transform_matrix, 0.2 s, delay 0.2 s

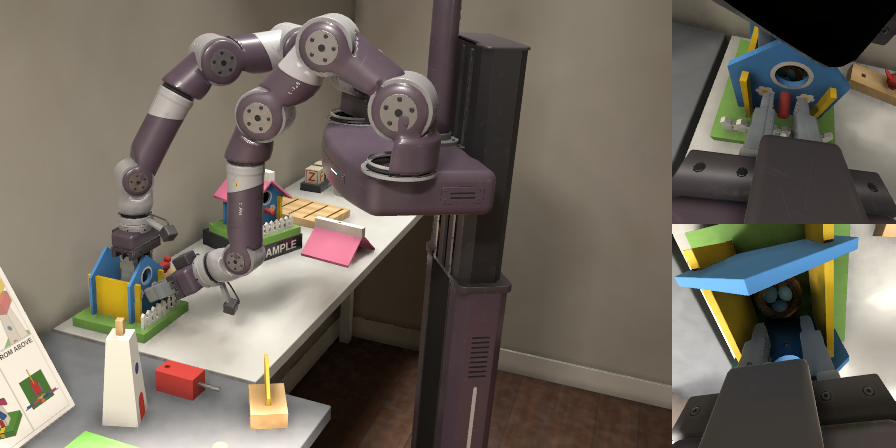R 520 -41 78, 1 0 -100, -52 -86 0, 34. L 482 -17 74, 74 -44 -50, -51 -86 1, 22. Base. Camera 397 1406 734, -17 -92 -34, -98 17 4
right matrix: 0.856 -0.517 0.006 0.520 -0.517 -0.856 -0.001 -0.041 0.006 -0.002 -1.000 0.078; gripper: 0.034
left matrix: 0.435 -0.511 0.741 0.482 -0.252 -0.859 -0.445 -0.017 0.864 0.007 -0.503 0.074; gripper: 0.022
base: 0.000 0.000 0.000

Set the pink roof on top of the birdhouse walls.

right matrix: 0.856 -0.517 0.006 0.523 -0.517 -0.856 -0.001 -0.044 0.006 -0.002 -1.000 0.134
left matrix: 0.490 -0.497 0.716 0.449 -0.300 -0.867 -0.397 0.000 0.819 -0.020 -0.574 0.103
